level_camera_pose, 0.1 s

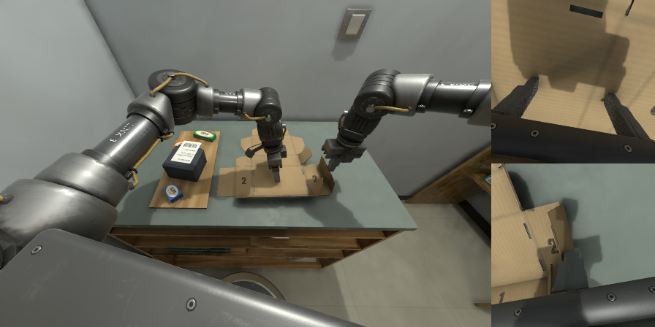R 311 460 379, 0 100 0, 100 0 2, 0. L 122 516 416, 23 97 0, 1 0 100, 95. Base. Head 14 49. Camera 532, 0 76 65, 100 0 0
R578615345500600500600500502000 L531629354523597500501500600095 B500500500 E500500

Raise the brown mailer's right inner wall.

R572612345495600499600505502000 L531632354523597500501500600096 E499500
